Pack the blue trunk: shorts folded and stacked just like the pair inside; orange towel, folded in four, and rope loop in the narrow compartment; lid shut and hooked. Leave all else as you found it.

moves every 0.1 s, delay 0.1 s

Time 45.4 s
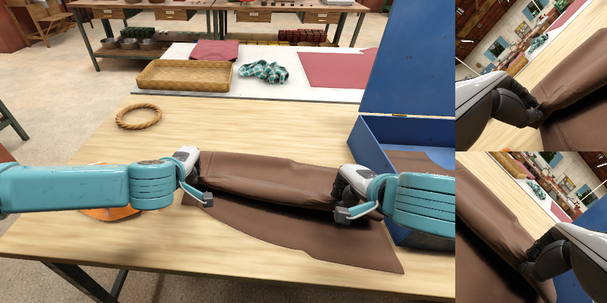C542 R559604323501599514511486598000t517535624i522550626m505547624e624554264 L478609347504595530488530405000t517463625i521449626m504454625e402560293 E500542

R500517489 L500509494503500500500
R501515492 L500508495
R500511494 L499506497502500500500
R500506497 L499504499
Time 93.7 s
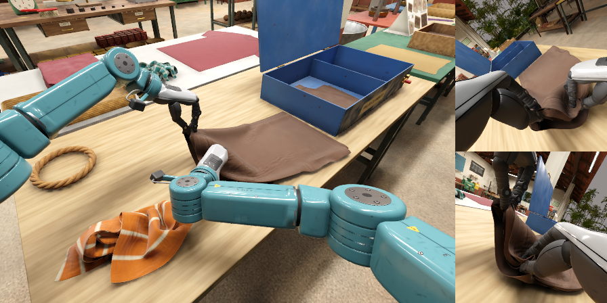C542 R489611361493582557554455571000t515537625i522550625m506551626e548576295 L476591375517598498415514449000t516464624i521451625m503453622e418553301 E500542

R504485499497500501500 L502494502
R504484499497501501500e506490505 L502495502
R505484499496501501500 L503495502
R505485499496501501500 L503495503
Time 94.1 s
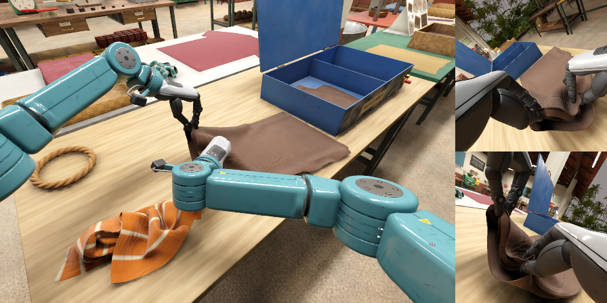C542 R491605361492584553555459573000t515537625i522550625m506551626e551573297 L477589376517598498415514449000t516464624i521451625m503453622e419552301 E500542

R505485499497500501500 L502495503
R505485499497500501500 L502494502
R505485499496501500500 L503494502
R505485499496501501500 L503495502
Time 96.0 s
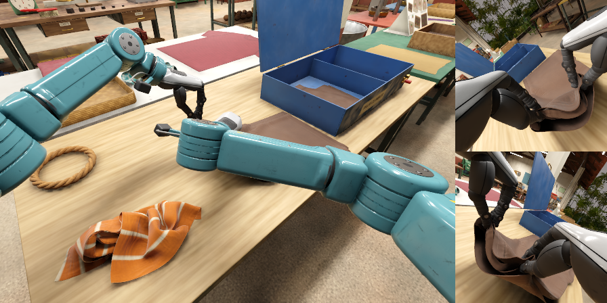C542 R496590359490590543557470577000t514537625i522550625m506551626e557565300 L479583378517598499416514448000t516464624i521451625m503453622e424548303 E500542

R507481496496500500500 L501486499502497499500
R509479495496499500500 L500485499502496499500
R509479495496499500500 L501484499502496499500
R509478496496499500500 L501483498502496499500
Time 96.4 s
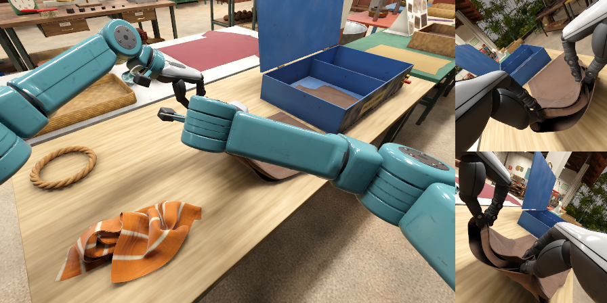C542 R500582357490592538556474578000t514537625i521550625m506551626e559562301 L480577378519598502419517445000t516464624i521451625m503453622e421546302 E500542

R508478496496499499500e508481504 L502482498502496499500
R509478496496499499500e510474505 L502482498502496499500
R508478496496498499500e511473504 L502482497502496499500
R508478496497497499500e512474502 L501482497501495499500
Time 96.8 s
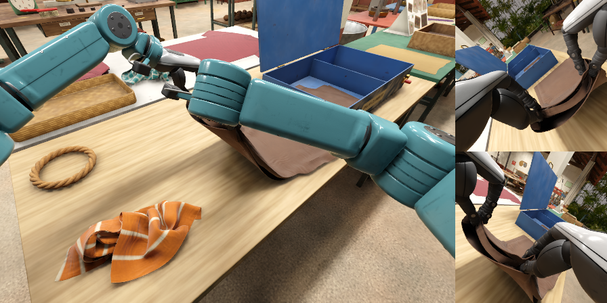C542 R503573355490594533555478581000t514537625i521549625m506551626e563554302 L481569377520598506422520441000t516464624i521451625m503453622e417543301 E500542

R508478496498495498500e513473501 L501481496501494499500
R508478496499494498500e515474499 L502480494501493499500
R508478496500493497500e515479498 L501481491501492499500
R508477496500493497500 L500480490501492499500
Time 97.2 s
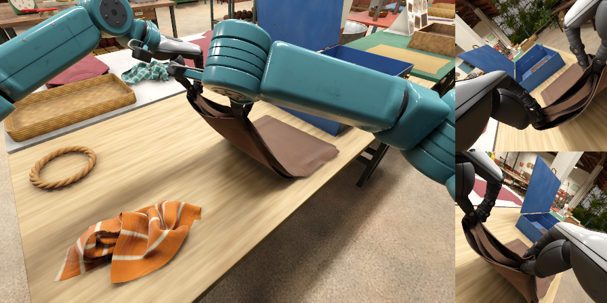C542 R507564353490595530548478585000t514537625i521550625m506551626e568543303 L481562375521597510428522434000t516464624i521451625m503453622e414540300 E500542

R508478496499492497500 L500480489501492499500
R508478497499493497500 L500479489501492500500
R508480497500494498500 L500481489500493500500
R506482497500494498500 L500483490500494500500e493487495
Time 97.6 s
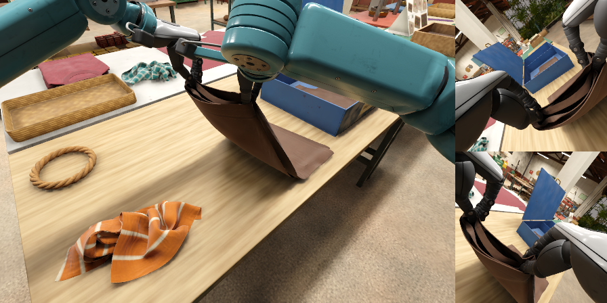C542 R510555352491595529538476590000t514537625i522550625m506551626e573538302 L482553371520597513436524426000t516464624i521451625m503453622e409535298 E500542

R505487499500495498500 L500488492500495500500e495489496
R504491499499497499500 L499491495501496500500e496493497
R502495499 L499495497e497497498
L499499499500500500500e500498500
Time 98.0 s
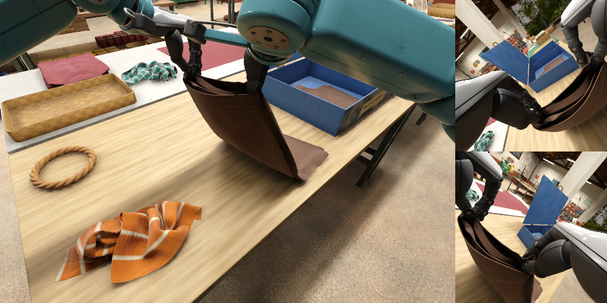C542 R512550351491596528532476592000t515537625i522550625m506551626e576535301 L482548368520597516442525423000t516464624i521451625m503453622e406531297 E500542

R500500500500500499500
hold
R500500500500500500500
hold
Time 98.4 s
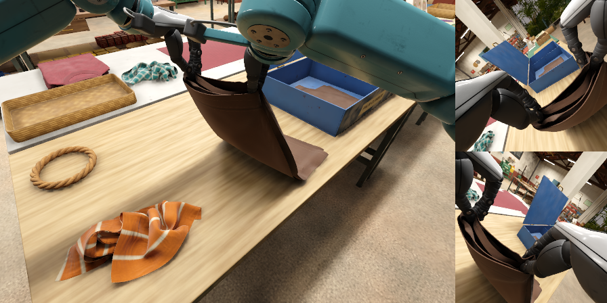C542 R512550351492596528532476592000t515537625i522550625m506551626e576535301 L482549368520597515441525423000t516464624i521451625m503453622e406531296 E500542

R501500500 L499499501
R501496499 L499495500
R500492499e497499499 L499491499e504500500
R500487499e496498497 L499487500e505498500
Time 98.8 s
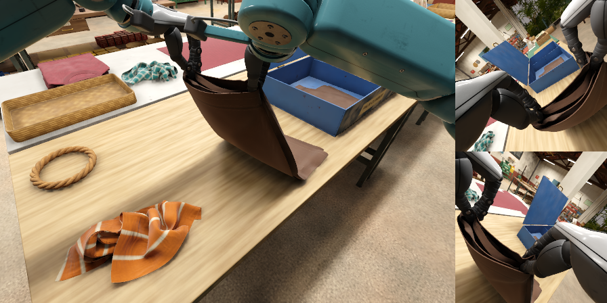C542 R512549351491596528532476592000t515537625i522550625m506551626e576534301 L482547368520597515441525423000t516464624i521451625m503453622e406531296 E500542

R500483499e496493496 L499484500e506492498
R501481499e496490495 L499481499e506488497
R500478499e496486494 L499477500e507484497
R500475499501500500500e495484494 L500474500e509482497
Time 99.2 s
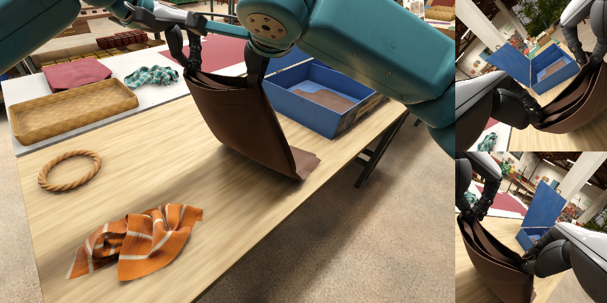C542 R512548354491596528532476592000t515537625i522550625m506551626e574539303 L482547370520597515441525423000t516464624i521451625m503453622e409535299 E500542

R500475499e495483494 L499474500e508481497
R501477500e496483494 L499477500e507482496
R501479500e496483494 L499479501e506482496
R500479500e496482494 L500479501e506481496
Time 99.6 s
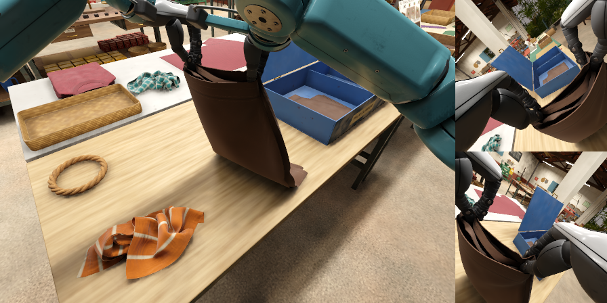C542 R512547358491595529532475592000t515537625i522550625m506551626e572541304 L482546374520597515441524423000t516464624i521451625m503453622e412537301 E500542

R500479500e496482495 L500479500e506480496
R500480500e497483495 L499480500e505481496
R500480500e497483495 L499480500e505482496
R501480500e497483495 L500480501e505481496
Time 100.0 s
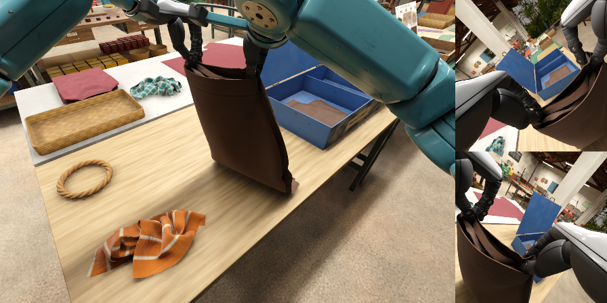C542 R512547361491595529532475592000t515537625i522550625m506551626e570542305 L482546378520597515441524423000t516464624i521451625m503453622e415537303 E500542

R501480500e497482495 L500479501e505481497
R500481500e497483496 L499480500e505482497
R500482500e497484496 L499482500e504483497
R500482500e497484496 L500482501e504483497
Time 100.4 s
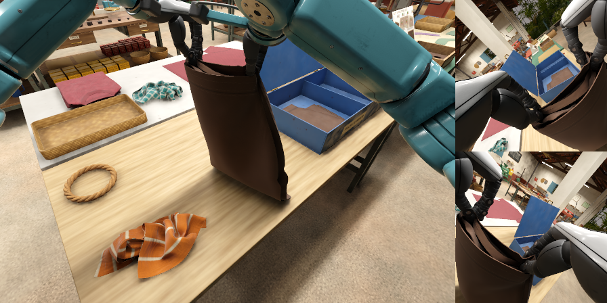C542 R512547364491595529532475592000t515537625i522550625m506551626e569543306 L482546380520597515441524423000t516464624i521451625m503453622e417538304 E500542

R501483500e497485496 L500482501e504483497
R501482500e497484496 L499481500e504483497
R500481500e497482496 L499481500e504482497
R500480500e497482496 L500481500e504481497
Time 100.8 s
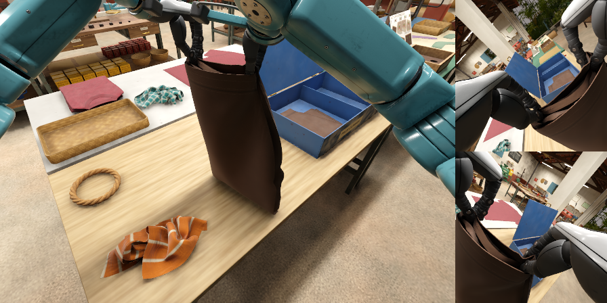C542 R512548366491595529532475592000t515537625i522550625m506551626e568545307 L482546383520597515441524423000t516464624i521451625m503453622e419539305 E500542

R501479500e497482496 L500479500e505479497
R501478500e496481496 L500477501e505478497
R500477500e496480496 L499477501e505478497
R500478500e496480497 L499477500e505478497
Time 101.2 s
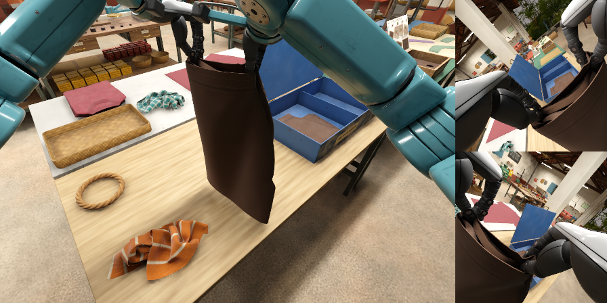C542 R512548368491595529532475592000t515537625i522550625m506551626e567546307 L482547385520597515441524423000t516464624i521451625m503453622e421539307 E500542

R500478500e497480497 L499478500e504478498
R501479500e497481497 L500478501e504479498
R501479500e497482497 L500479501e504480498
R501479500499500500500e496481497 L500479500e504480498
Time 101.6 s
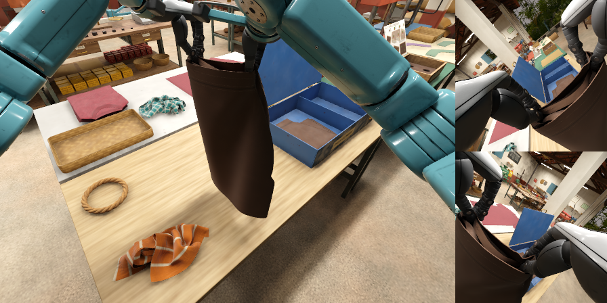C542 R512548370491595529532475592000t515537625i522550625m506551626e565547307 L482547387520597515441524423000t516464624i521451625m503453622e424539307 E500542

R500479500e496481497 L499478500e504479498
R500477500e496480498 L499476500e505478498
R500478500e496482498 L499478501e504479499
R501481500e496485498 L500481501e504482499
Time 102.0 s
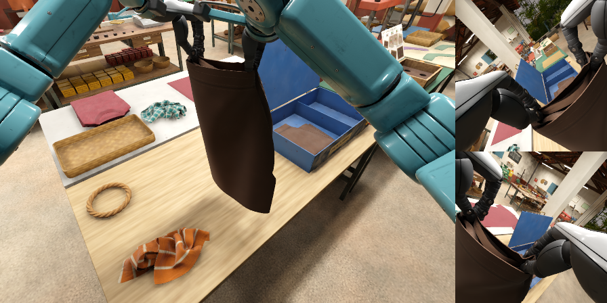C542 R512548372491596528531476592000t515537625i522550625m506551626e564548308 L482547389520597515441524423000t516464624i521451625m503453622e426539308 E500542

R501482500e496485498 L500481500e504482499
R501481500e496484498 L499481500e503482499
R500484500e496486498 L499483500e503484499
R500488500e496491498 L499487500e503488499
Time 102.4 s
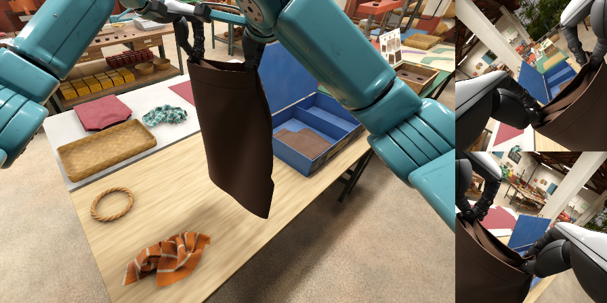C542 R512549373491596528532476592000t515537625i522550625m506551626e563551308 L482548389520597515441524423000t516464624i521451625m503453622e427541309 E500542

R501492500e495496499 L500492501
R501496500e496502499 L500496501
hold
hold
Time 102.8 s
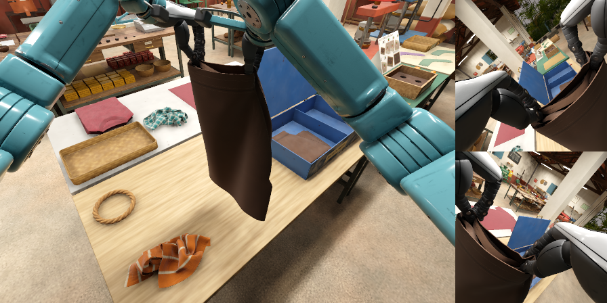C542 R512551373491596528531476592000t515537625i522550625m506551626e561553308 L482550390520597515441524423000t516464624i521451625m503453622e428542309 E500542

hold
hold
hold
hold
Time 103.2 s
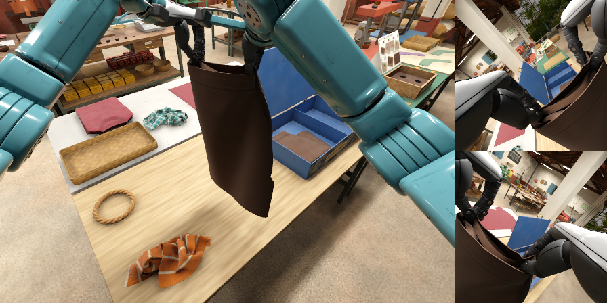C542 R512551373491596528531476592000t515537625i522550625m506551626e561553308 L482550390520597515441524423000t516464624i521451625m503453622e428542309 E500542

hold
hold
hold
hold
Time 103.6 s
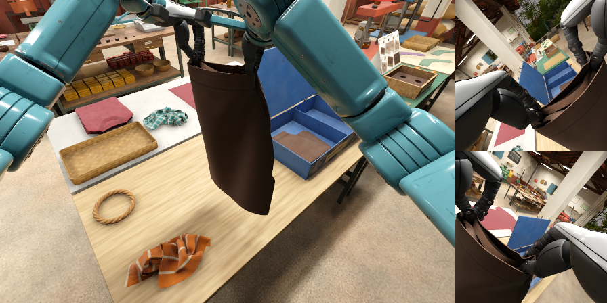C542 R512551373491596528531476592000t515537625i522550625m506551626e561553308 L482550390520597515441524423000t516464624i521451625m503453622e428542309 E500542

hold
hold
hold
hold
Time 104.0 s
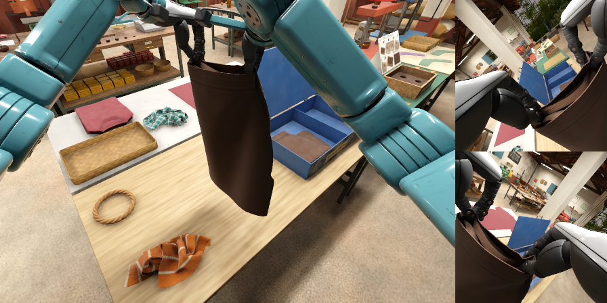C542 R512551373491596528531476592000t515537625i522550625m506551626e561553308 L482550390520597515441524423000t516464624i521451625m503453622e428542309 E500542

hold
hold
hold
hold
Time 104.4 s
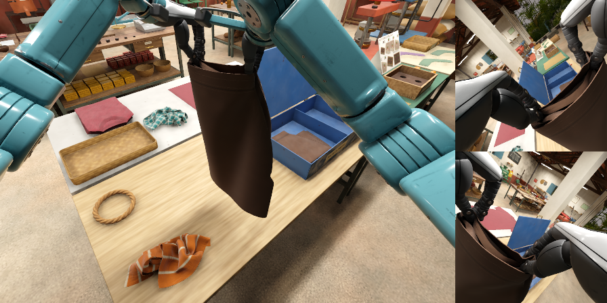C542 R512551373491596528531476592000t515537625i522550625m506551626e561553308 L482550390520597515441524423000t516464624i521451625m503453622e428542309 E500542

hold
hold
hold
hold
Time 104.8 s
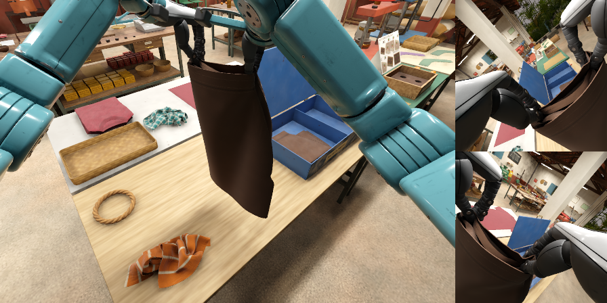C542 R512551373491596528531476592000t515537625i522550625m506551626e561553308 L482550390520597515441524423000t516464624i521451625m503453622e428542309 E500542

hold
hold
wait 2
R501499499500499499500 L499499497500498500500
R501499498500497499500e507497500 L499499494500497500500
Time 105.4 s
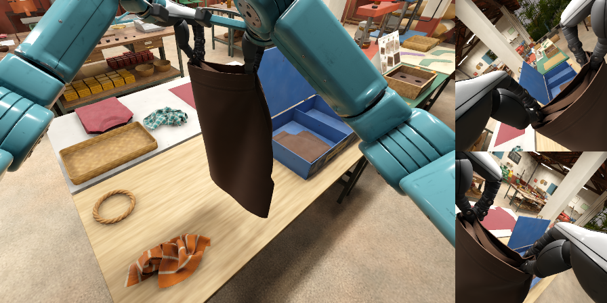C542 R512551373491596528531476592000t515537625i522550625m506551626e561553308 L482550390520597515442524423000t516464624i521451625m503453622e428542309 E500542

R502499496500495500500e512497500 L499499491500495500500
R503500495499494500500e514499499 L500500488500494500500
R503500494499492500500e515499499 L500500485499492501500
R503500494499491500500e518499498 L500500483499491501500
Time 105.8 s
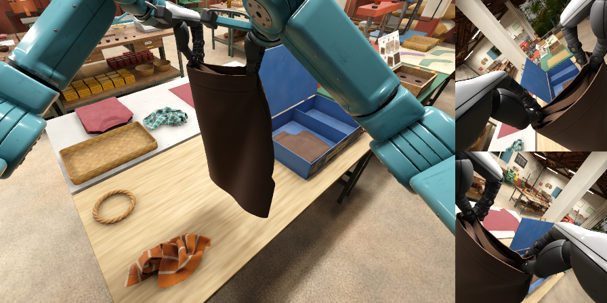C542 R513551372489596527524476594000t515537625i521550625m506551626e564552308 L482550386519597516448524418000t516464624i521451625m503453622e424545308 E500542

R503500493499491500500e517499498 L500500482499490500500
R503499494499491500500e515498498 L500500483500490500500
R504499494499490500500e515502497 L500500483500491500500
R503499494500490500500e513503497 L500500482499491500500e496506499
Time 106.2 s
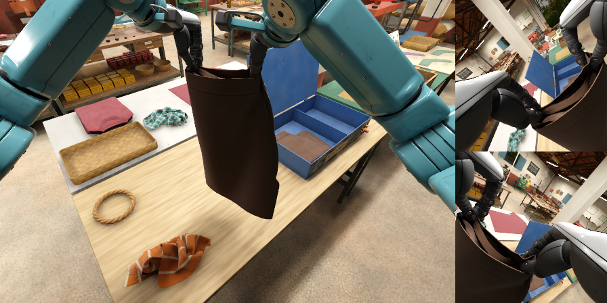C542 R514551369486596524512477597000t514537625i521550625m506551626e571552307 L482550379516597518460523411000t516464624i521451625m503453622e419547307 E500542

R503500494499490500500 L501500482499491500500
R503500494499490500500 L501500483499491501500
R504500494499491500500 L500501483499491501500
R504500494499491500500 L500501483499490500500
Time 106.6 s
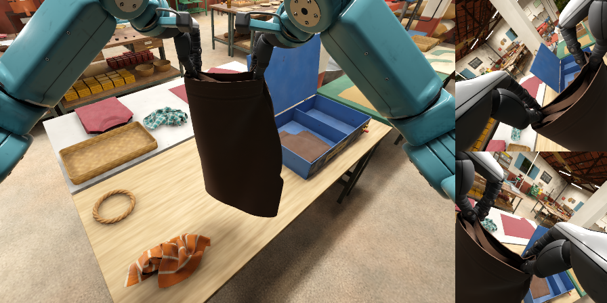C542 R515551367483596521498478598000t514537625i521550625m506550626e576553306 L482550372513597519472522407000t516464624i521451625m503453622e418549306 E500542

R503500494499491500500 L500500485499491500500
R503500495500493500500 L499500487499493501500
R502500497500495500500 L499500490499495501500
R502500498499496500500 L499500493499496500500
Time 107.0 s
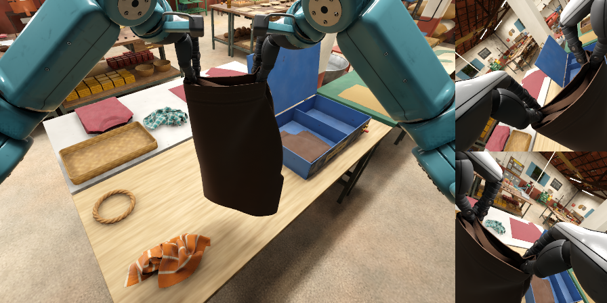C542 R516551364480596519486478597000t515537625i521550625m506550626e580555304 L481550365510597520484521404000t516464624i521451625m503453622e417550306 E500542

L499500496
hold
L499500500500500501500
hold
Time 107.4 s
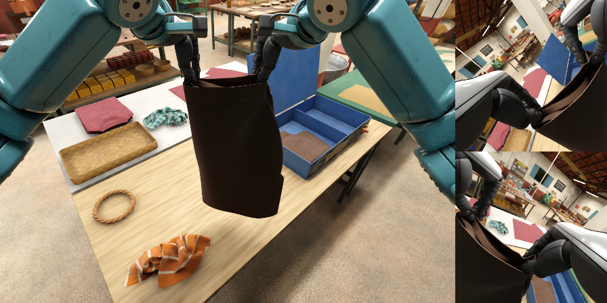C542 R516551364479596517484479597000t515537625i521550625m506550626e580555304 L481550364510597520486521403000t516464624i521451625m503453622e417550306 E500542

hold
hold
hold
hold
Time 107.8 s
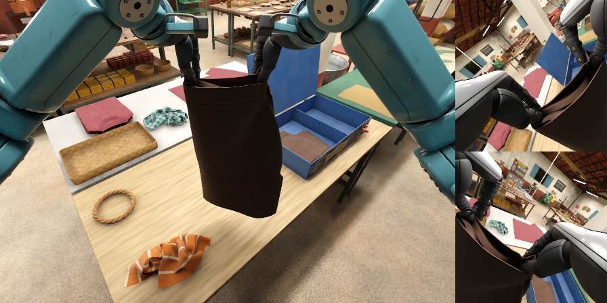C542 R516551364479596517484479597000t515537625i521550625m506550626e580555304 L481550364510598520486521403000t516464624i521451625m503453622e418550306 E500542

hold
hold
hold
hold
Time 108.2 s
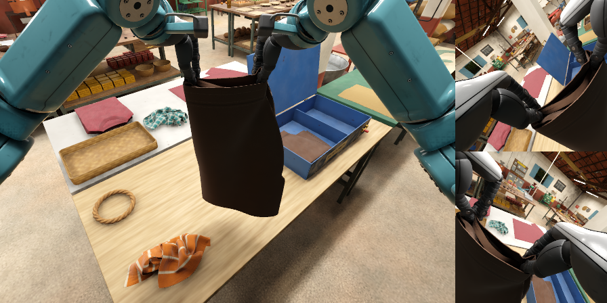C542 R516551364479596517484479597000t515537625i521550625m506550626e580555304 L481550364510598520486521403000t516464624i521451625m503453622e418550306 E500542

hold
hold
hold
hold
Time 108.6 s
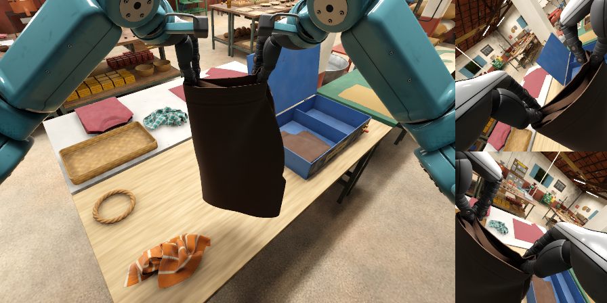C542 R516551364479596517484479597000t515537625i521550625m506550626e580555304 L481550364510598520486521403000t516464624i521451625m503453622e418550306 E500542

hold
hold
hold
hold
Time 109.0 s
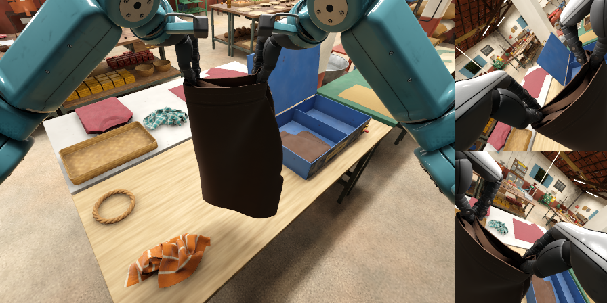C542 R516551364479596517484479597000t515537625i521550625m506550626e580555304 L481550364510598520486521403000t516464624i521451625m503453622e418550306 E500542

hold
hold
hold
hold
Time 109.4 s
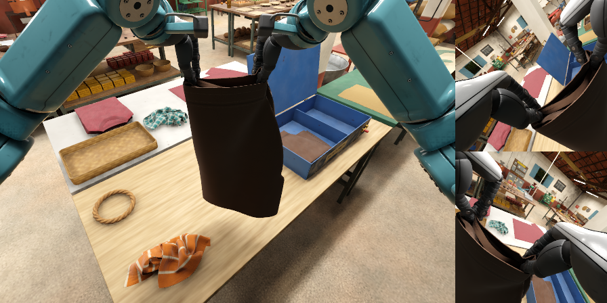C542 R516551364479596517484479597000t515537625i521550625m506550626e580555304 L481550364510598520486521403000t516464624i521451625m503453622e418550306 E500542

hold
hold
hold
hold
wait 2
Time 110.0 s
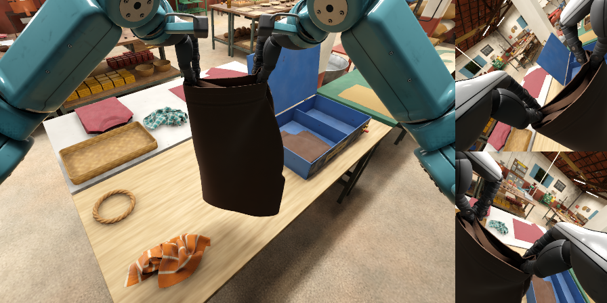C542 R516551364479596517484479597000t515537625i521550625m506550626e580555304 L481550364510598520486521403000t516464624i521451625m503453622e418550306 E500542

hold
hold
hold
hold
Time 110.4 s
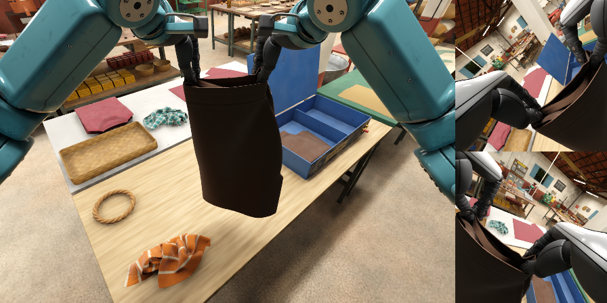C542 R516551364479596517484479597000t515537625i521550625m506550626e580555304 L481550364510598520486521403000t516464624i521451625m503453622e418550306 E500542

B501499501
B502495502
B503491504
B505486506
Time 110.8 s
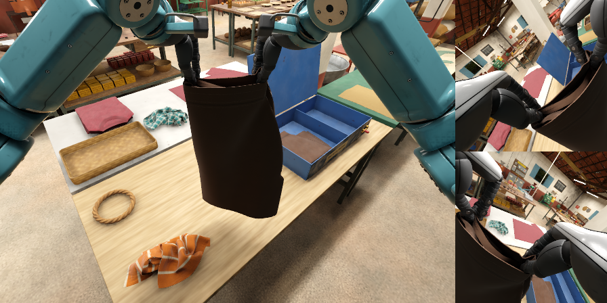C542 R516551364480596517484479597000t515537625i521550625m506550626e581555304 L482550364510597520486521403000t516464624i521451625m503453622e418550306 E500542

B507481508
B508476510
B510472513
B512468515
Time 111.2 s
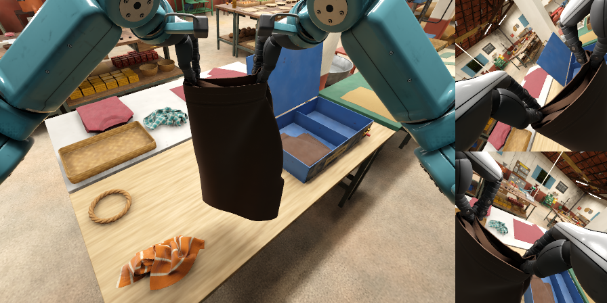C542 R516551364480596517484479597000t515537625i521550625m506550626e579555303 L482550364510598520486521403000t516464624i521451625m503453622e417550306 E500542

B513464516
B515460517
B516456519
B518452521
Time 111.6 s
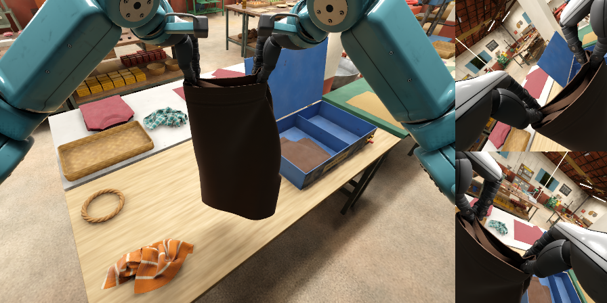C542 R516551364480596517484479597000t515537625i521550625m506550626e579555303 L482550364510597520486521403000t516464624i521451625m503453622e416550306 E500542

B519449523
B520446524
B521444526
B523441527
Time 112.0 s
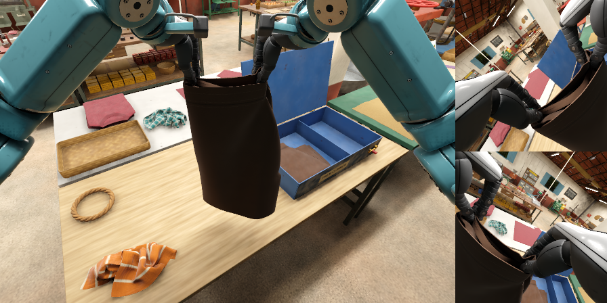C542 R516551364480596517484479597000t515537625i521550625m506550626e578555302 L482550364510597520486521403000t516464624i521451625m503453622e415550306 E500542

B524439527
B524436528
B524435529
B525434530
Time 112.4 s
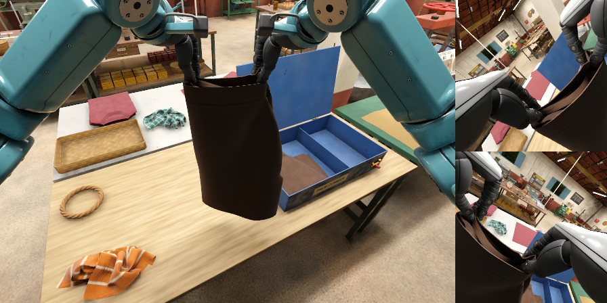C542 R516551364480596517484479597000t515537625i521550625m506550626e578555302 L481550364510598520486521403000t516464624i521451625m503453622e415550306 E500542

B526433530
B526431531
B526431531
B527431531
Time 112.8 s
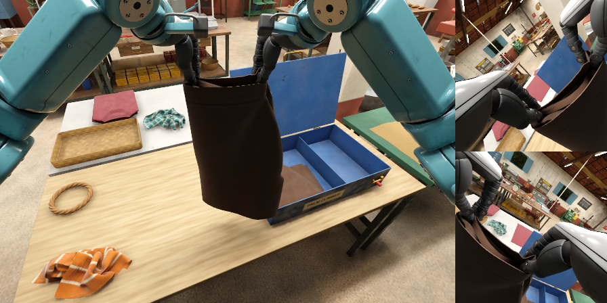C542 R516551364480596517484479597000t515537625i521550625m506551626e580555304 L481550364510598520486521403000t516464624i521451625m503453622e418550306 E500542

B527432530
B526433530
B525433530
B525434530
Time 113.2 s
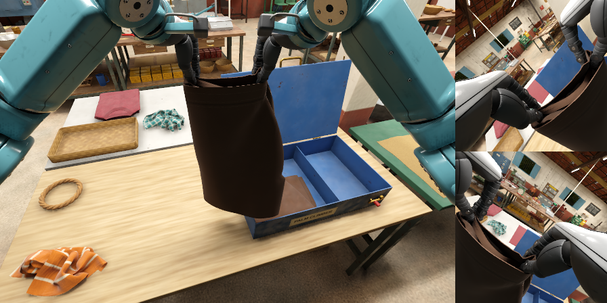C542 R516551364480596517484479597000t515537625i521550625m506551626e580555304 L481550364510598520486521403000t516464624i521451625m503453622e418550306 E500542

B524436529
B523438527
B523440526
B522443526
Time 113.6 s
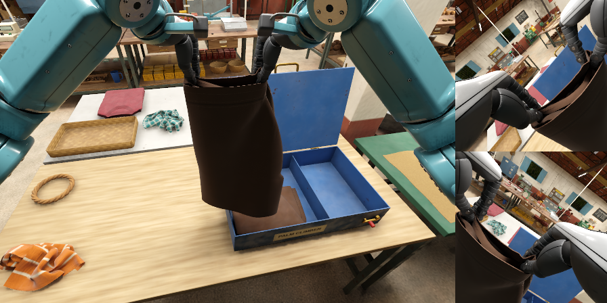C542 R516551364480596517484479597000t515537625i521550625m506551626e577555302 L481550364510598520486521403000t516464624i521451625m503453622e415550306 E500542

B521445525
B519448523
B518451522
B517455520
